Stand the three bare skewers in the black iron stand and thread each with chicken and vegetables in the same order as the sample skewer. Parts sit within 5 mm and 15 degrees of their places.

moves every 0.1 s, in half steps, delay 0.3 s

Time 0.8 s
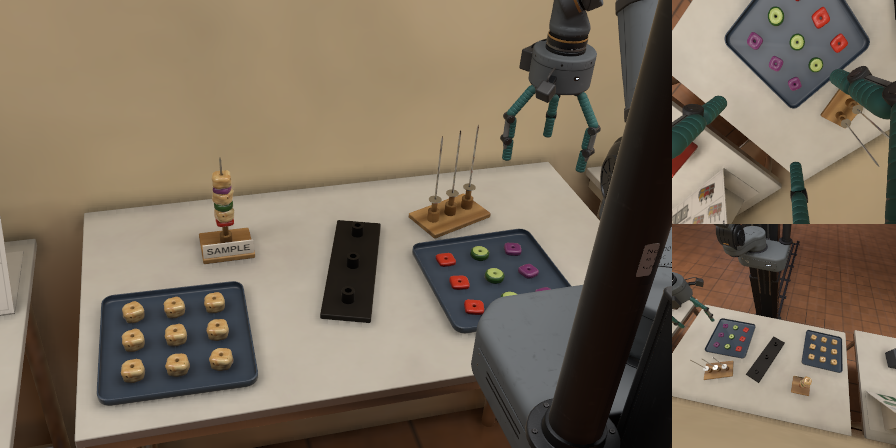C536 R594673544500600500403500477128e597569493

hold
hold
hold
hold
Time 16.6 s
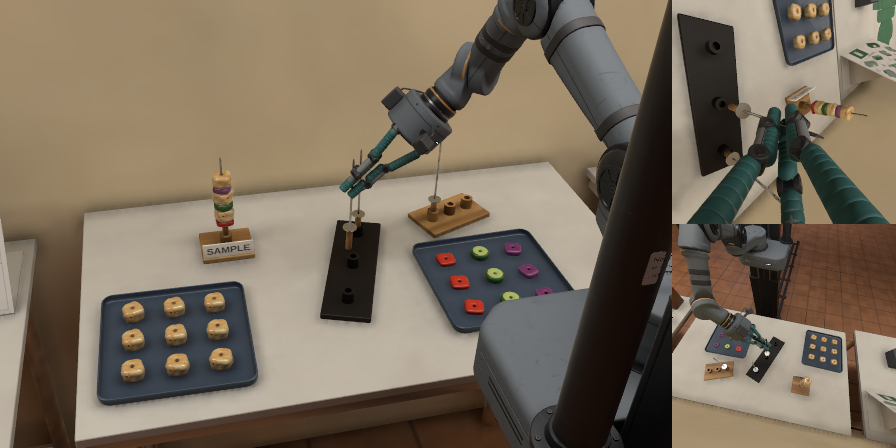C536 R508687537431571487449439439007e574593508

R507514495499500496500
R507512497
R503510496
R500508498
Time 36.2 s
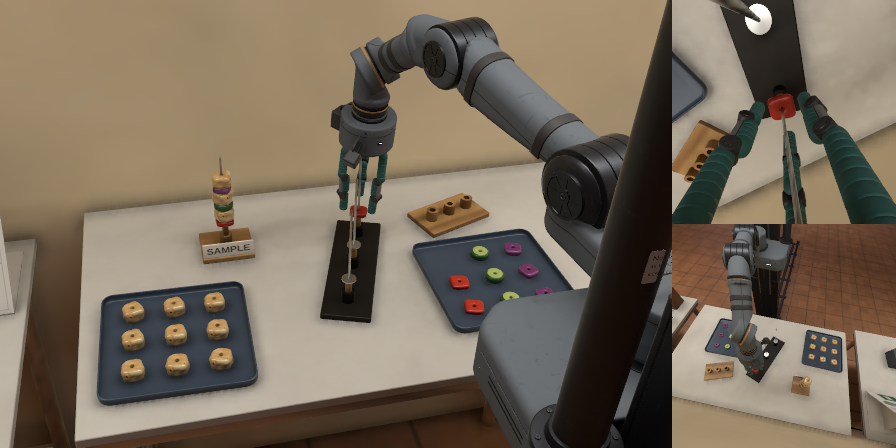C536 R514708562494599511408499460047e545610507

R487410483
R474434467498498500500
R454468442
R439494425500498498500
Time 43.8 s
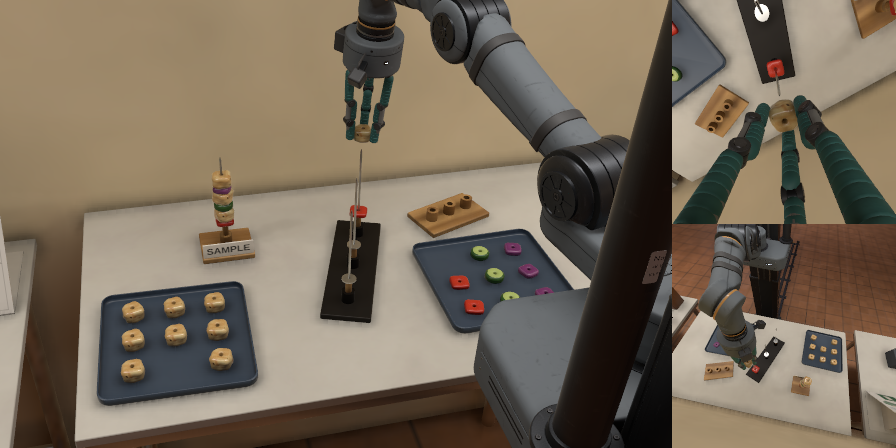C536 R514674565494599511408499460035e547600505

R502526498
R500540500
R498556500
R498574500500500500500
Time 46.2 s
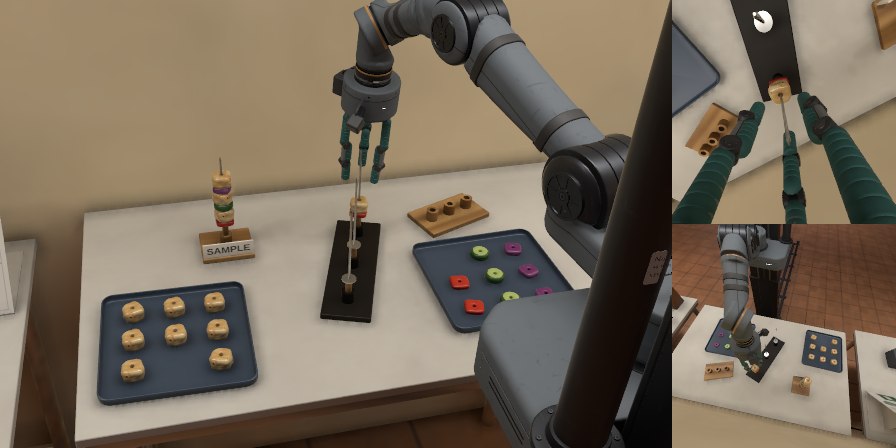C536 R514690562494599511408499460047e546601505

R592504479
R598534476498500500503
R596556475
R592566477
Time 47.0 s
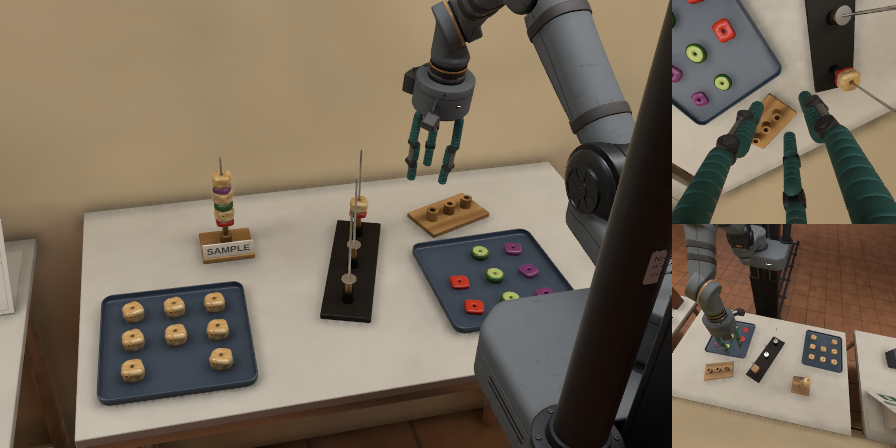C536 R547690553494599511408499460050e566581501

R575582481498500500500
R568584482
R549576487
R528562491500500498503
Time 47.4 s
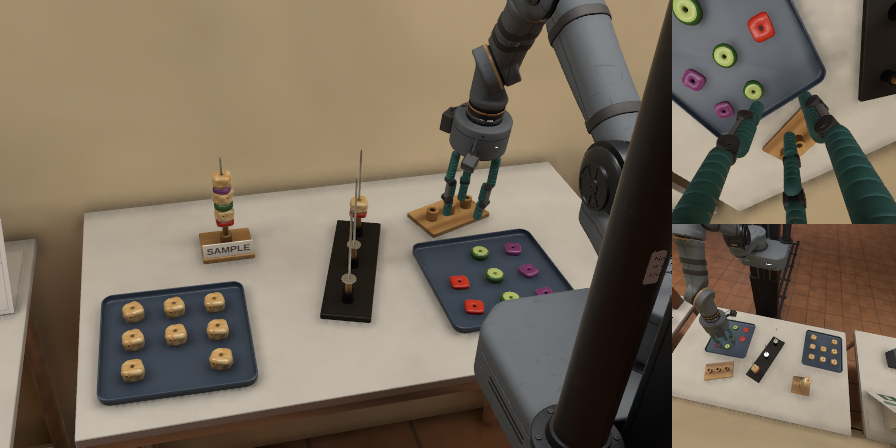C536 R564706549494599510408499460050e576585506

R511534496
hold
R502500500
hold
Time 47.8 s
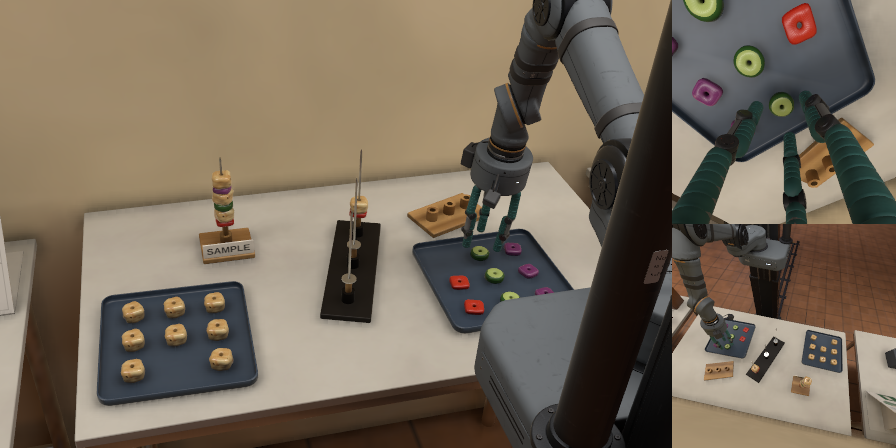C536 R573721547495599510408499460053e582595513

R500500500
hold
hold
hold
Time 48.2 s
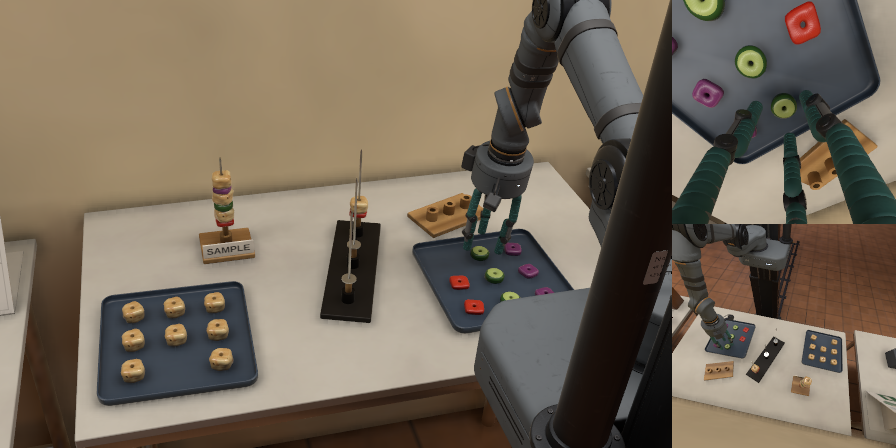C536 R573722547495599510408499460053e582596513

R500512500
R500524502
R498528502
R498524502
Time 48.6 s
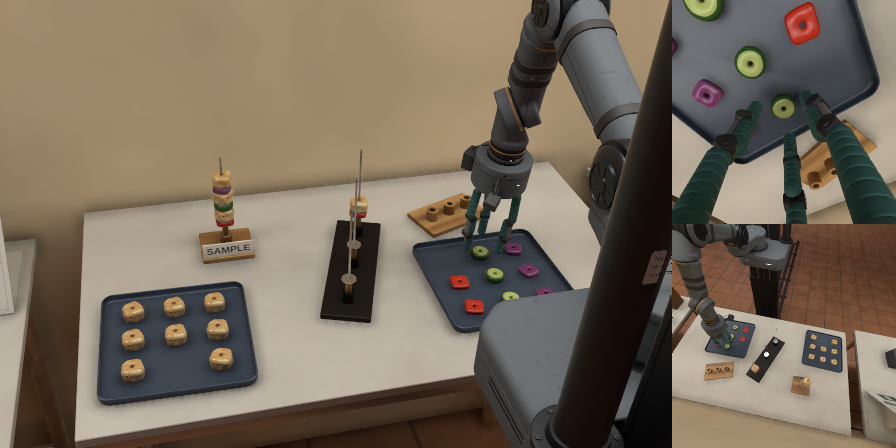C536 R573722547495599510408499460053e582596513

R500516502500502502500
R500510502500504502475
R502504502502500500500
hold
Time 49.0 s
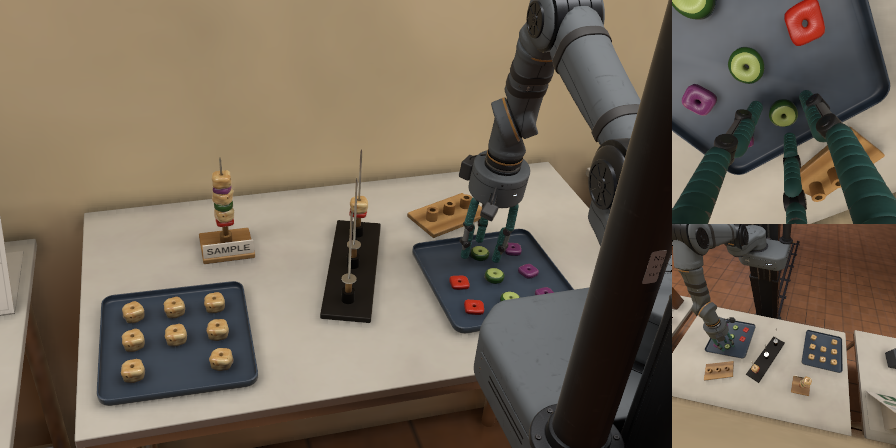C536 R573727547495599510408499460053e581601515

hold
hold
R500500500
hold
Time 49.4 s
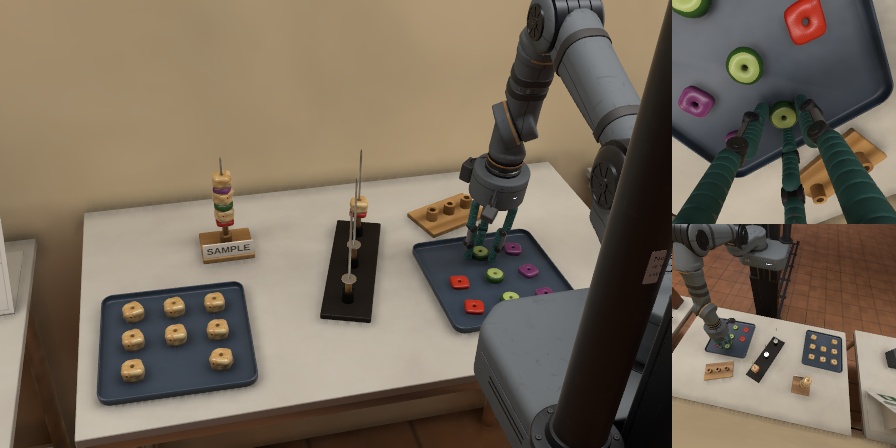C536 R573728547495599510408499460038e582602515

R500496500
R500474498
R499446496
R482422501
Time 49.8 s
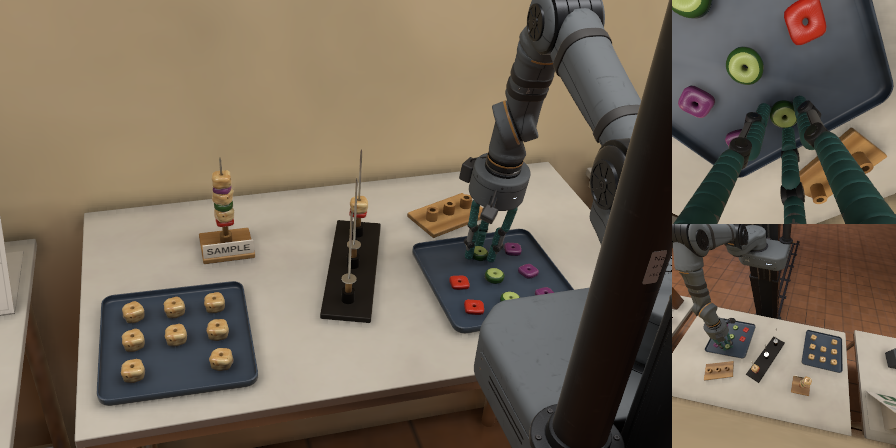C536 R573728547495599510408499460033e582602515

R460410507
R438412517
R422420524
R418426527
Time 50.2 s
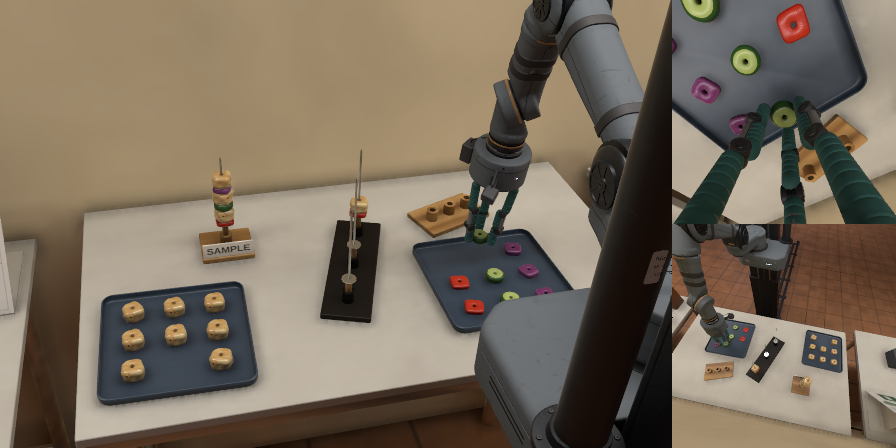C536 R571715547494599511408499460033e581593512

R417428529
R415428529
R413430528
R409434530
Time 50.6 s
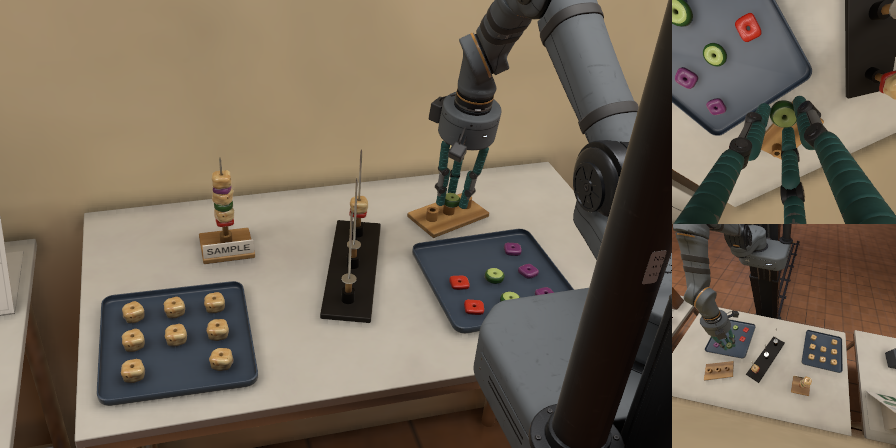C536 R555698552495599510408499460033e573585505

R407438531
R404446533
R404454533
R416472527
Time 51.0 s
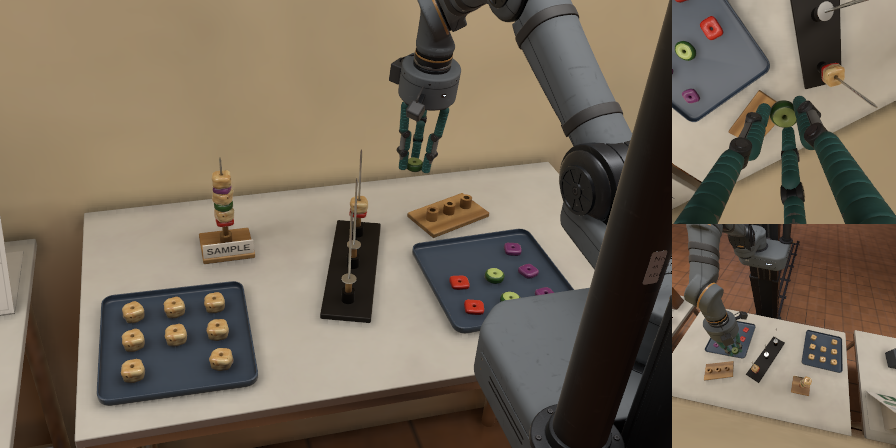C536 R536683558495599510408499460033e563584502

R433486522
R461496515
R484500507
hold
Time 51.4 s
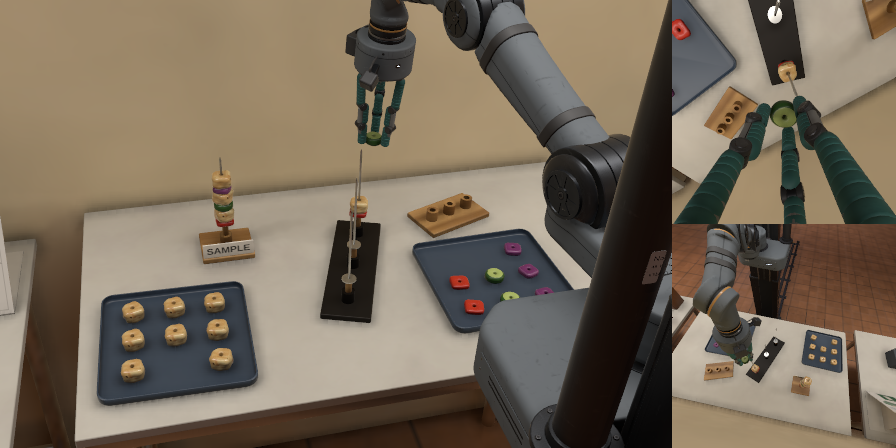C536 R518675564495599510408499460033e550596505

hold
R500504490
R498510479
R500510480
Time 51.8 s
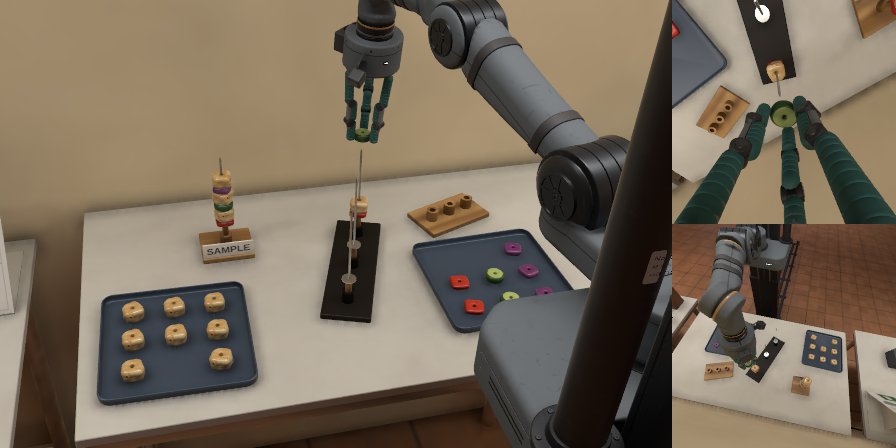C536 R514674566494599510408499460033e546603506

R501510484
R500518492
R500528498
R500538500
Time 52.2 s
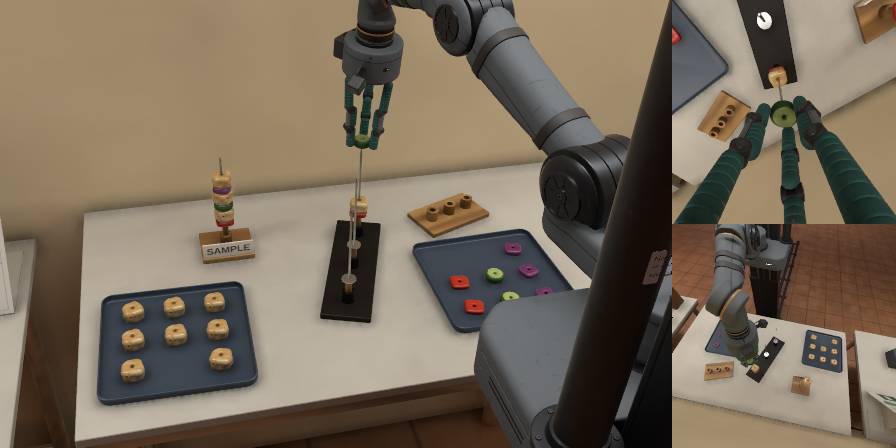C536 R514676562494599510408499460033e547597504

R500546500
R498558500
R498570500
R498576502
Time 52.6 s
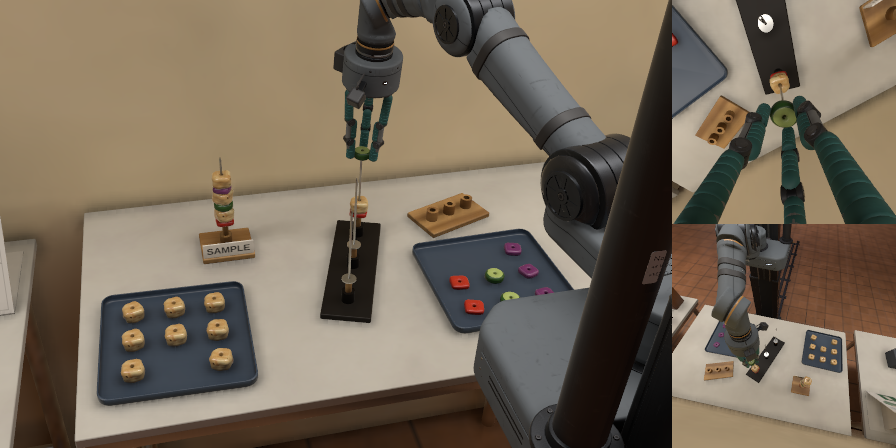C536 R514683562495599510408499460033e547598504

R500574502
R500556500
R500536500
R500518500
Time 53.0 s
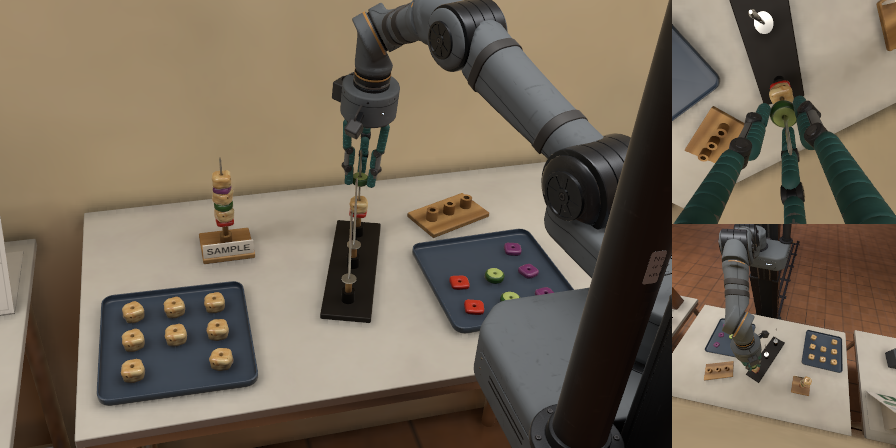C536 R514698562495599510408499460033e546604506

R500508500500500500514
R500504500
hold
hold
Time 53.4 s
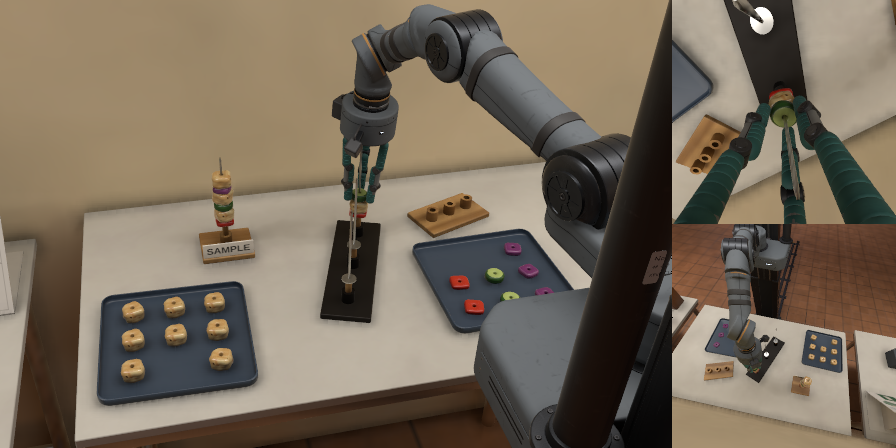C536 R514705562494599510408499460033e545609507

hold
hold
hold
hold
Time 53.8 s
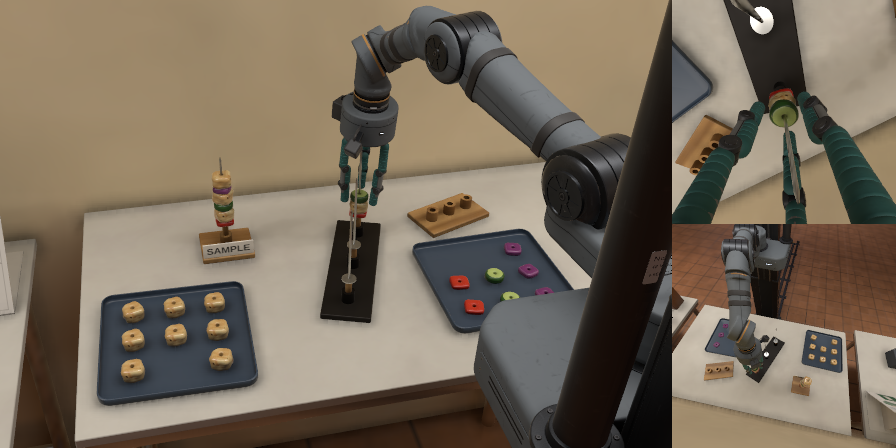C536 R514705562495599510408499460047e545609507

R500468500
R500434500
R500406500
R497398495
R485404485500498500500
R469422470498496500500
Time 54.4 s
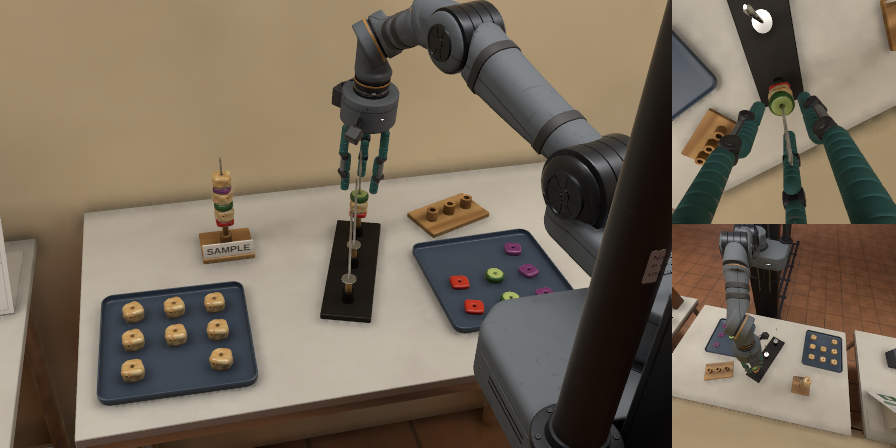C536 R514696562494599510408499460047e545605506

R448454450498494500500
R433486435498494500500
R425512425498494500500
R423524424500494500500
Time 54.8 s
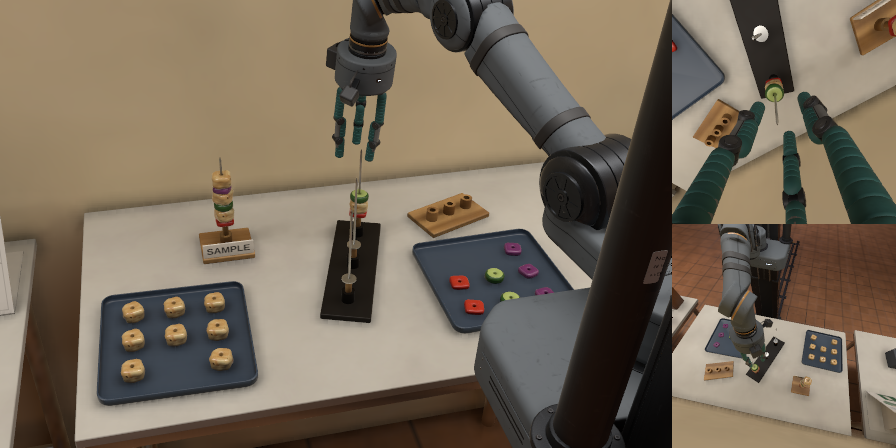C536 R510677557493599510409498459047e545595502

R425532425500492502500
R426536427500492502503
R426538427500492502500
R424540427500492502500
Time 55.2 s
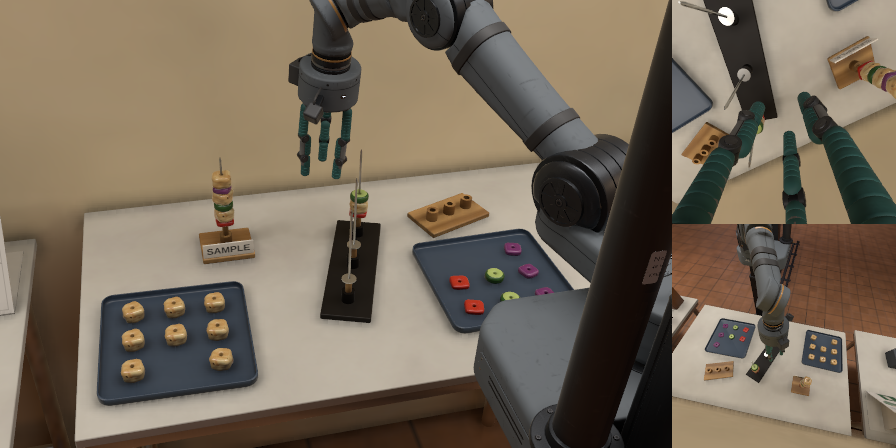C536 R493680542493599509411498454047e537590493

R424540427500492502500
R428542428500492502500
R428540428500492502500
R426542427500492502500
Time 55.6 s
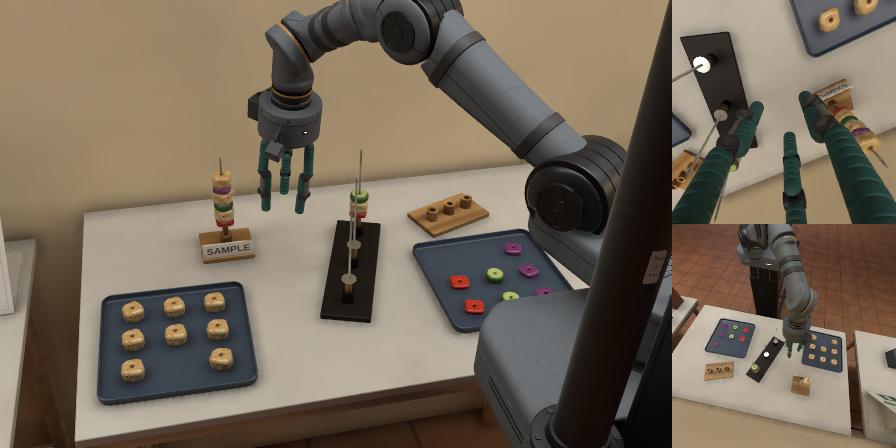C536 R477689526491599509414497449050e526592486

R424540427500492502500
R426542427500492502500
R428542429499492504500
R428546429499494504500
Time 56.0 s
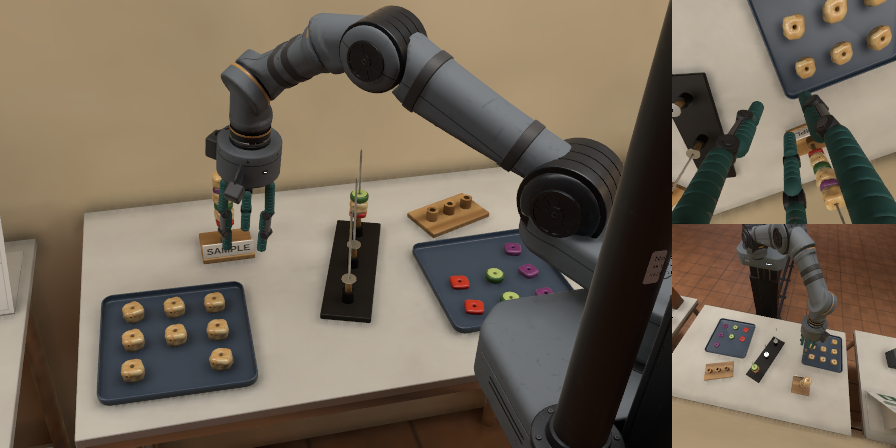C536 R462698511490599508417496444050e515598478

R429552432500494502500
R435558437500494502500
R451558456
R472552474502498502500
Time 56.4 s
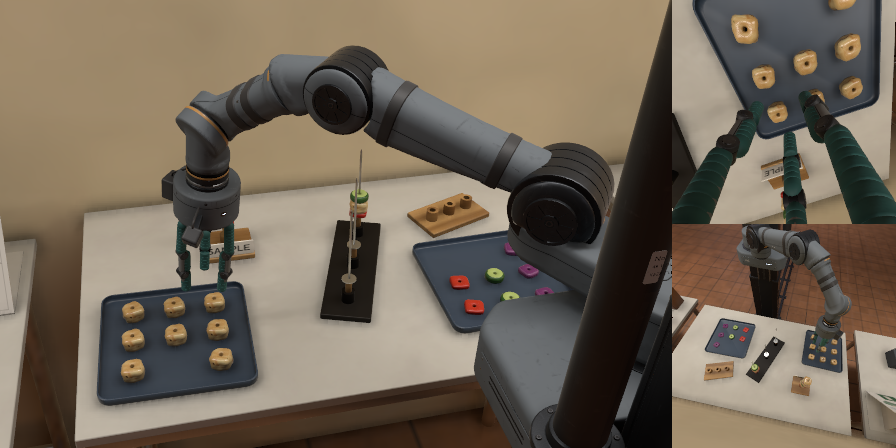C536 R446707495489599506420495440050e504608469

R489530492
R496510499
hold
hold
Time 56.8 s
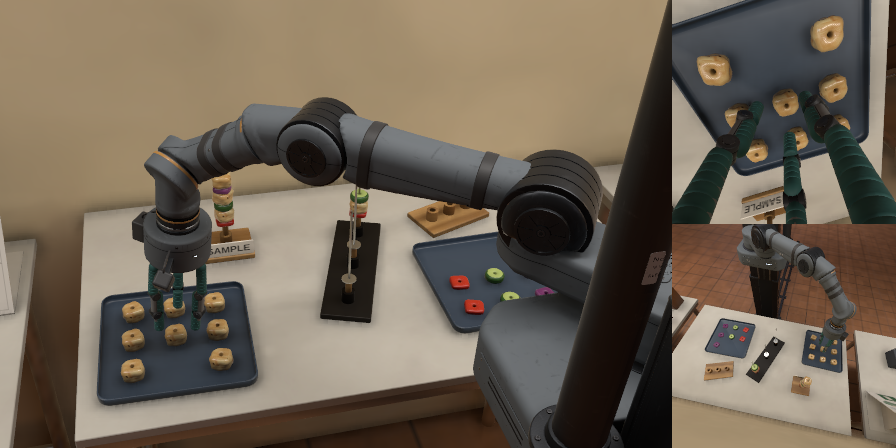C536 R437719486489599506422495438050e496622461

R496514501
R494530501
R494536501
R496530501
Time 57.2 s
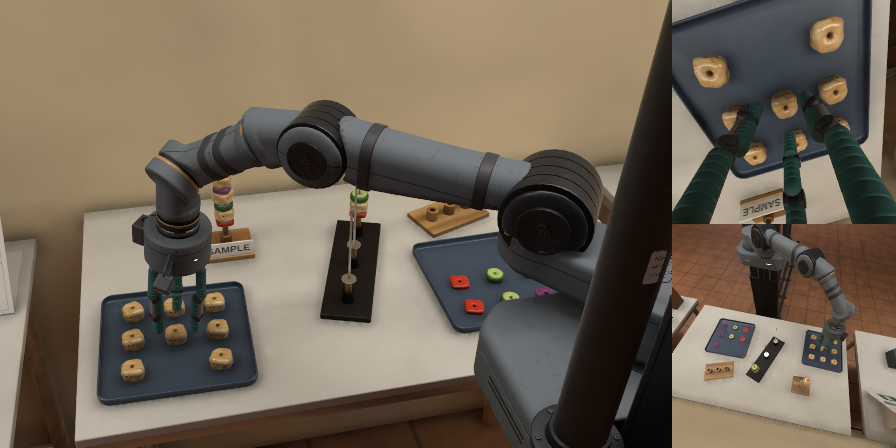C536 R437719486488599506422494438050e496623461

R498520502500502502500
R498512502500502502478
R498506502500500500500
R498502500500498500500
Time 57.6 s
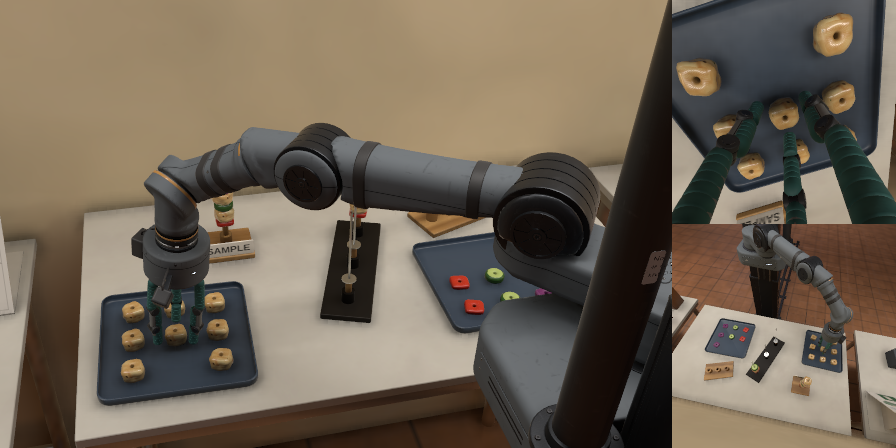C536 R436726487488599506422494438050e495631460

hold
hold
hold
hold
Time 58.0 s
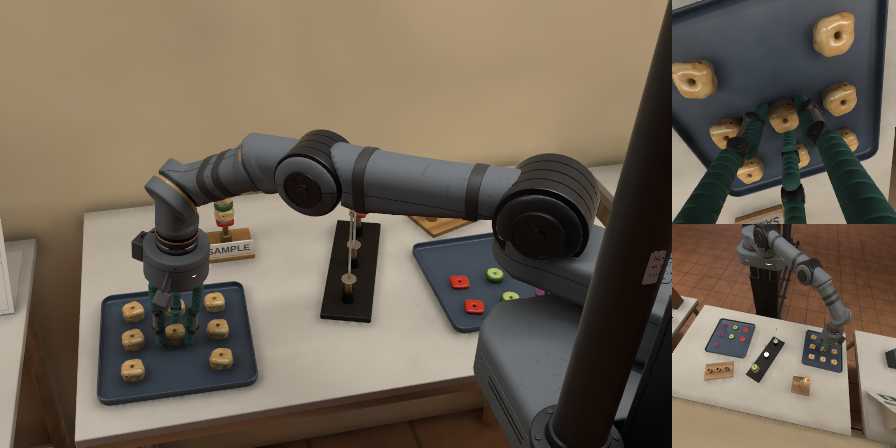C536 R435727487488599506422494438037e495633460

hold
R504476499
R510450502
R524430515500502500500
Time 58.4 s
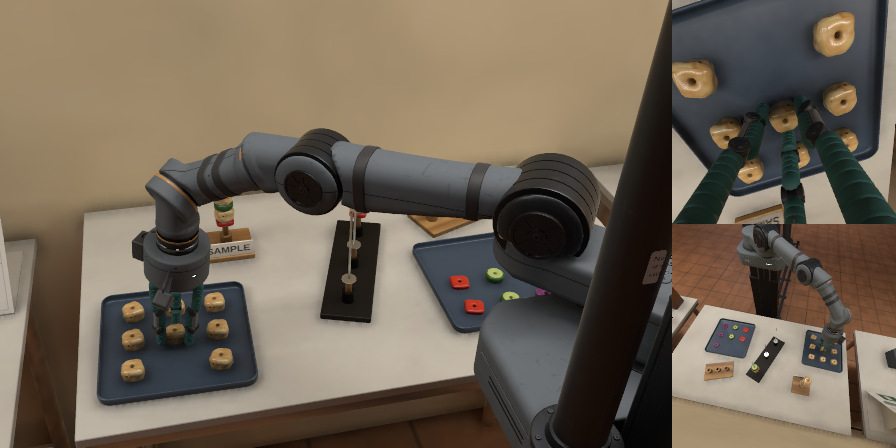C536 R435727487487599506422494438035e495633460

R541426530
R558434550498504498500
R567448565498506498500
R572456572498508498500
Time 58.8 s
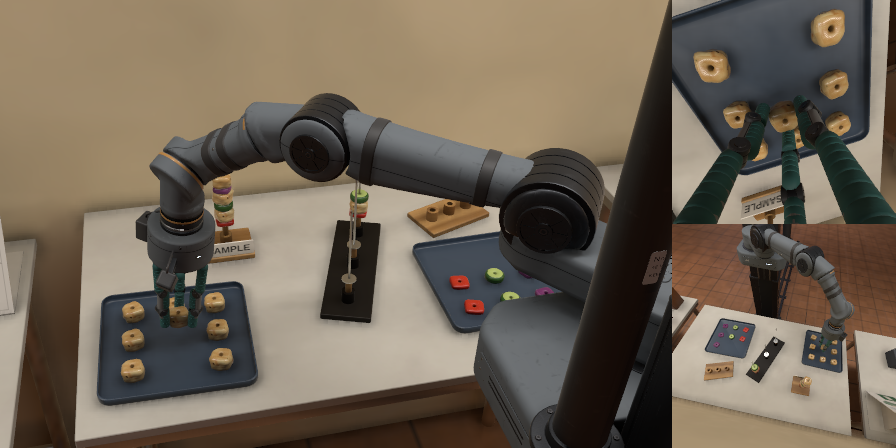C536 R439716489487599507421494439035e497621462

R572458572498508498500
R572456572498508498500
R570456572500506500500
R570458574500506500500
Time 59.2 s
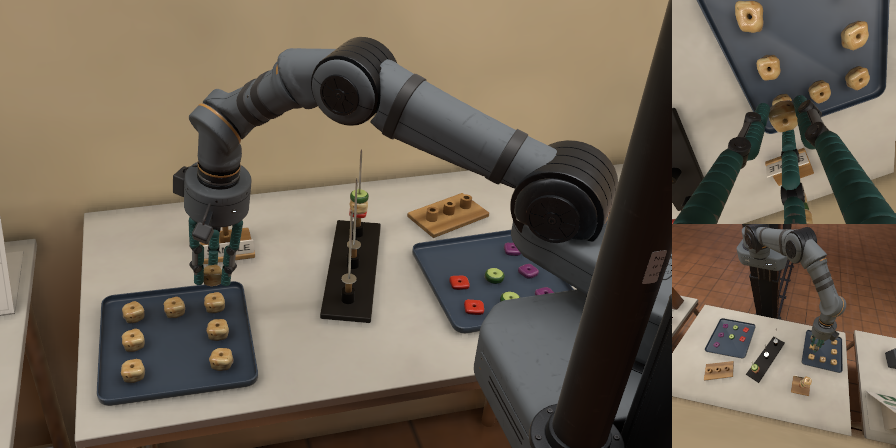C536 R453705502487599507418494442035e506606471

R570458574500508498500
R570458574498508498500
R570458572500508498500
R570456572500508500500
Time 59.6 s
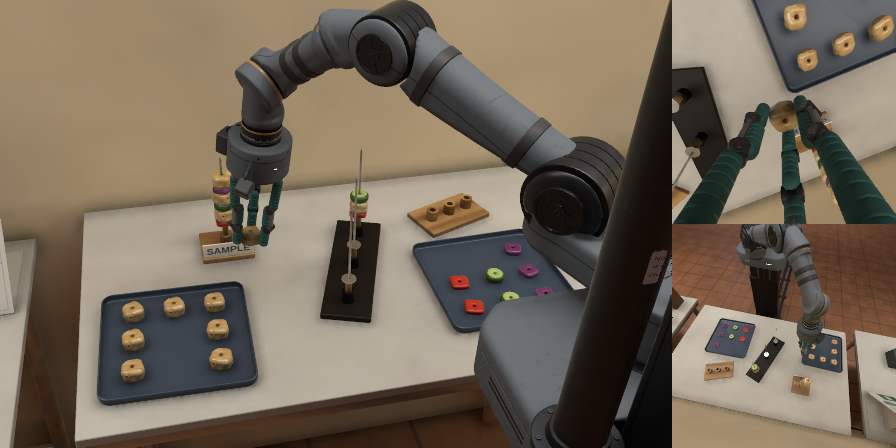C536 R468696518488599508416494447035e518597480

R570458572500508500500
R570460574500508500500
R570462574500506498500
R571464574500506498500
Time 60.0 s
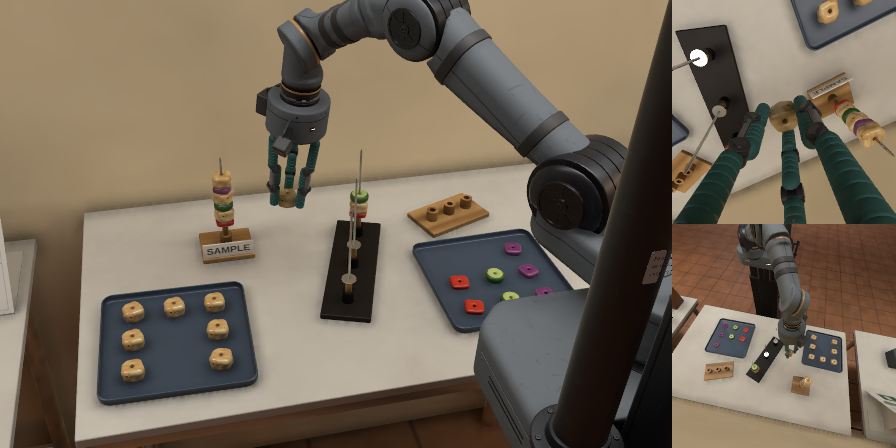C536 R481688531488599508413494451035e529592488

R571466574500508500500
R573472577500508500500
R570476574500506500500
R559486564
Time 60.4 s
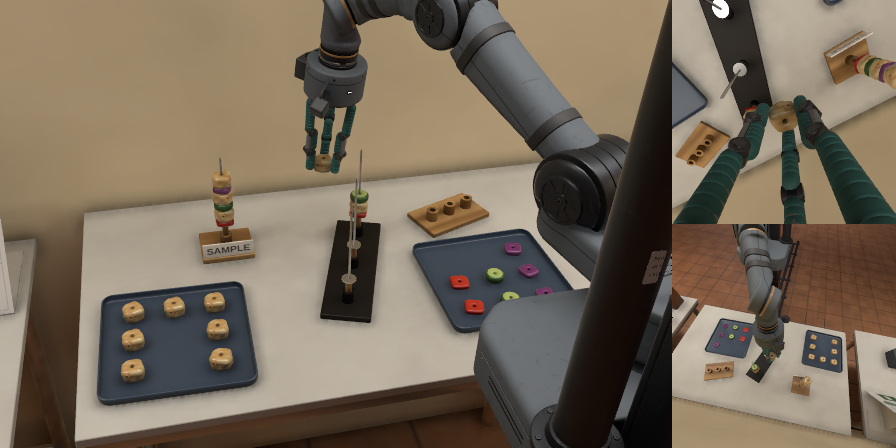C536 R498678549489599509410494456035e539591496

R544492549500502500500
R523498527
hold
hold
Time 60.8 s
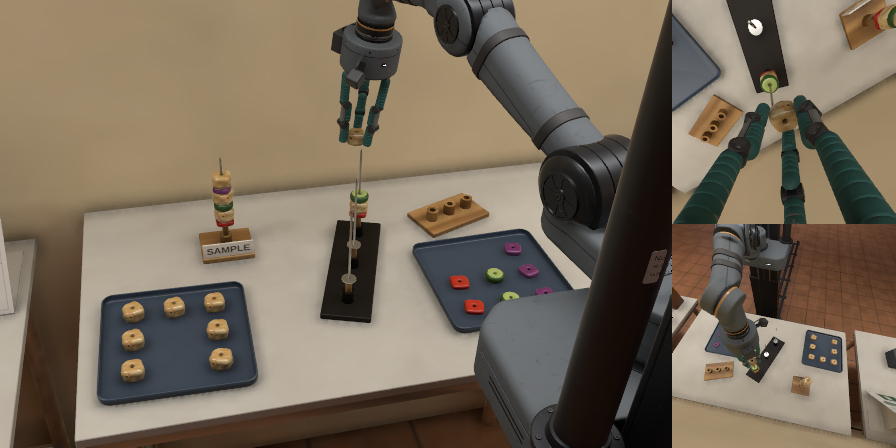C536 R513674564489599509409494459035e547598504

hold
hold
R500504490
R500508478
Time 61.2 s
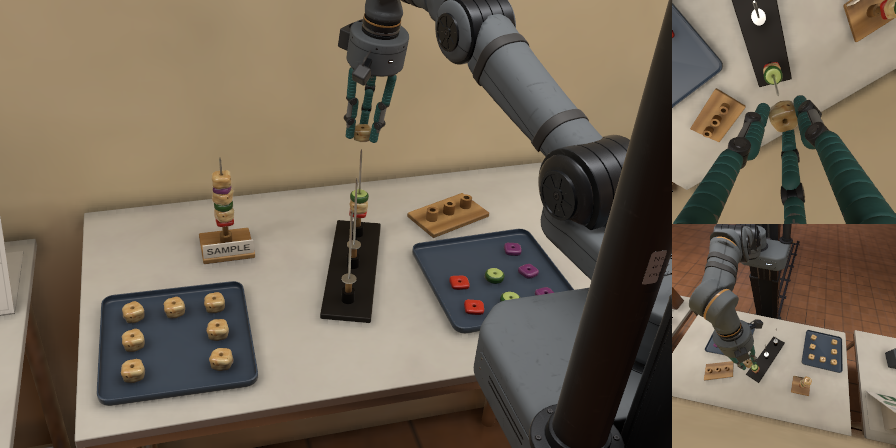C536 R514674566489599509409494460035e548602507

R500510478
R499512484
R500518492
R500526498
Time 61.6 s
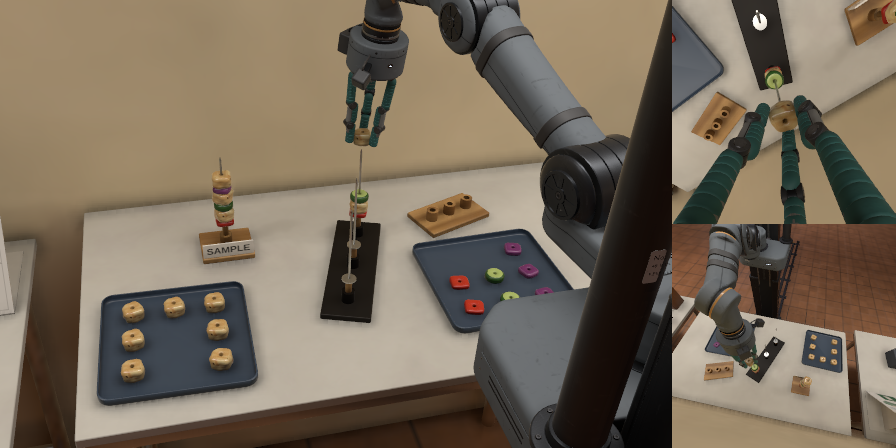C536 R514675563489599509409494460035e549597505

R500542500
R498558500
R500576502
R500586502
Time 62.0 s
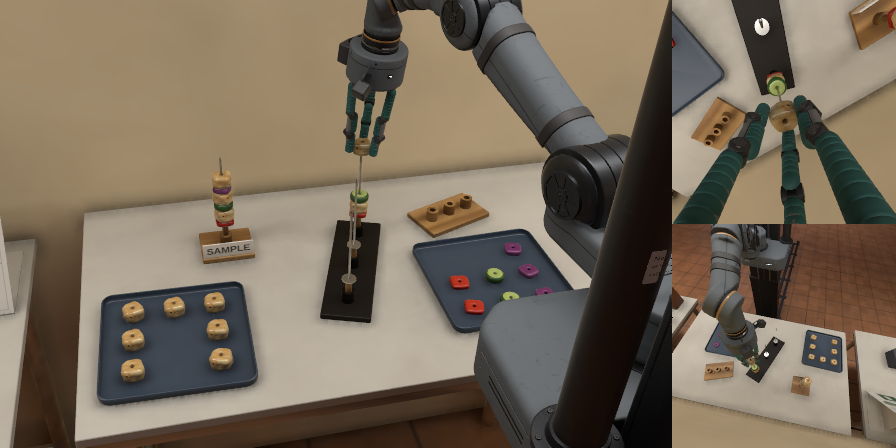C536 R514680562489599509409494460035e549595504

R500572502
R500546500
R500522500
R500510500502500500512
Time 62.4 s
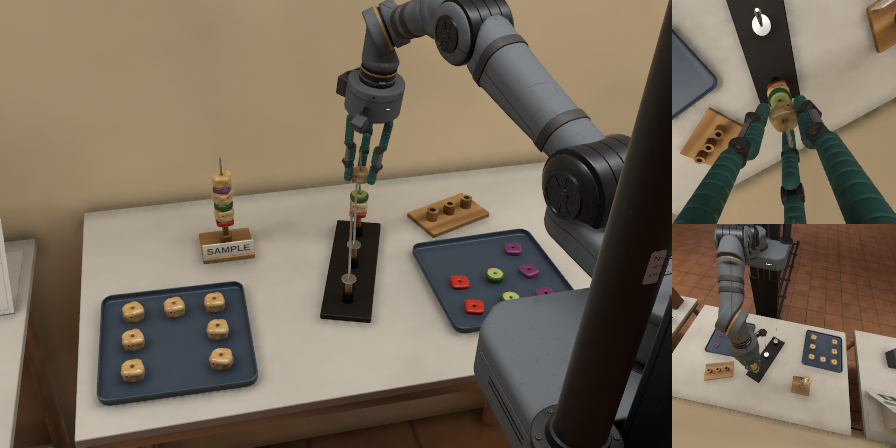C536 R514696562490599508409494460035e548602506

R500504500
hold
hold
hold
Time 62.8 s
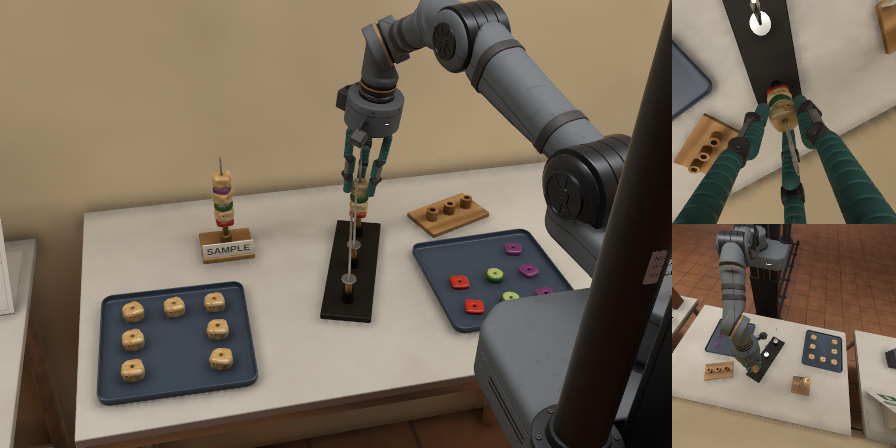C536 R514701562489599509409494460038e547605507

hold
R500470500
R500438500
R502412500
R506404499
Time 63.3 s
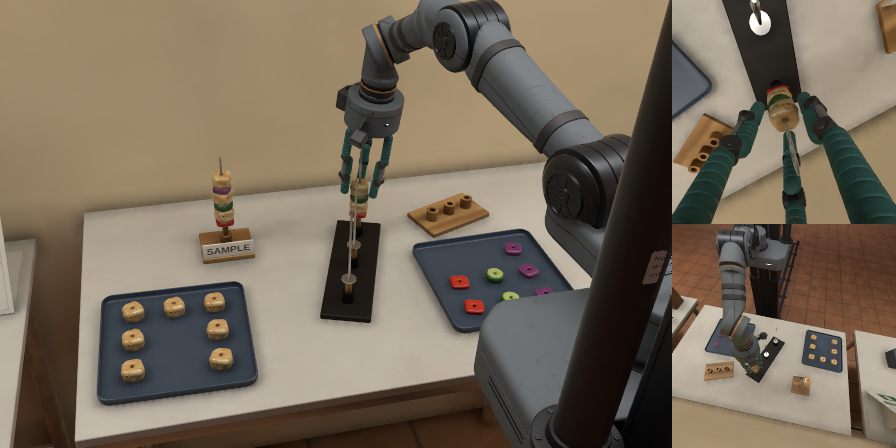C536 R514701562489599509409494460047e547605507

R523416496
R546442494498500498500
R575476492498498498500
R594504487498498498500
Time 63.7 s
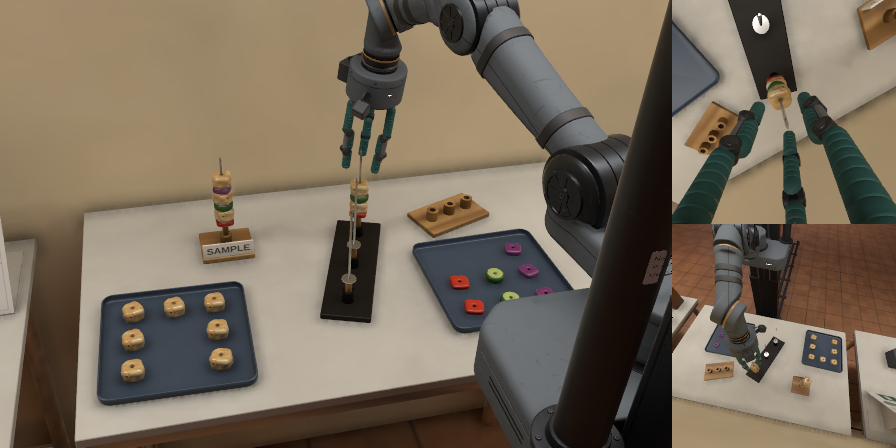C536 R514684562489599510409494460047e549596504

R602526487498498498500
R598538486498498498503
R594548485500498498500
R592552487501498496500
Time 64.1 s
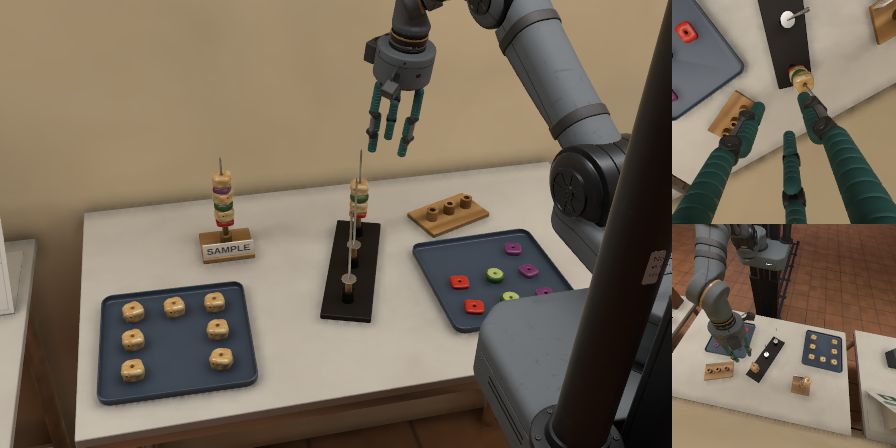C536 R529678560490599510409495459047e558586502

R592554487
R590556486498498498500
R590558486500498498500
R590558488500498498500
